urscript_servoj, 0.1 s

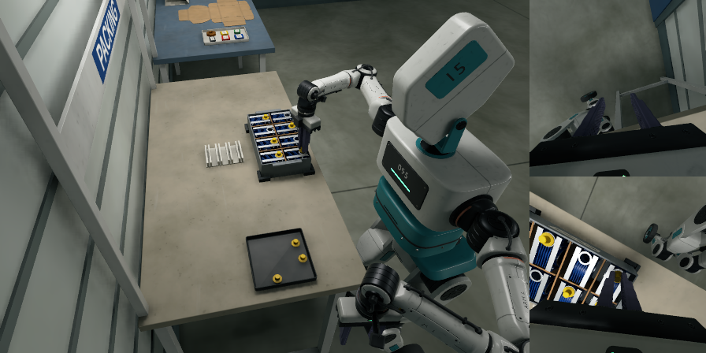R joints 99 106 -89 130 -86 98 8, 263 -444 102, 0 0 -100, -26 97 0, 14. L joints 87 65 -72 111 95 -105 -58, 412 318 145, 0 0 -100, 97 -25 0, 60. Torso joints 320. Base. Camera 714 596 1038, -19 -69 -70, -96 28 -1
servoj([1.7229, 1.8549, -1.5569, 2.2622, -1.5034, 1.7190, 0.1476]) # right
rq_move(226) # right
servoj([1.5202, 1.1333, -1.2484, 1.9397, 1.6506, -1.8371, -1.0134]) # left
rq_move(136) # left
set_torso([0.320])
set_base([0.000, 0.000, 0.0000])

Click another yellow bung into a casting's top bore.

servoj([1.7072, 1.8611, -1.5742, 2.2647, -1.5213, 1.6909, 0.1419]) # right
rq_move(255) # right
set_base([0.000, 0.000, -0.0001])
